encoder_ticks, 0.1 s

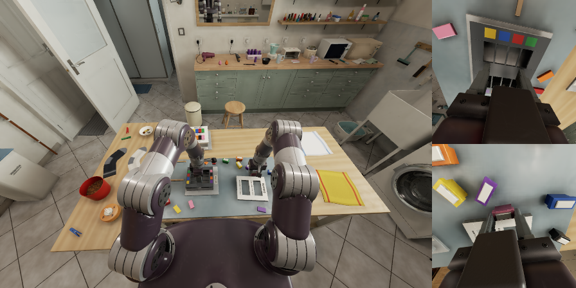R joints 10 51 23 87 0 18 -8, 462 -257 48, 0 0 -100, -2 -100 0, 44. L joints -16 43 27 91 -1 20 108, 438 80 80, -1 1 -100, 100 0 -1, 60. Torso joints 784. Base. Camera 21 -3 856, 65 -2 -76, -3 -100 0
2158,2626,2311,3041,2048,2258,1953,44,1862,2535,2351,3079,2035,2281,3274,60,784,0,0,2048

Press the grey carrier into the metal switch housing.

2158,2631,2309,3036,2048,2262,1953,33,1862,2555,2353,3065,2033,2275,3276,60,783,0,0,2048
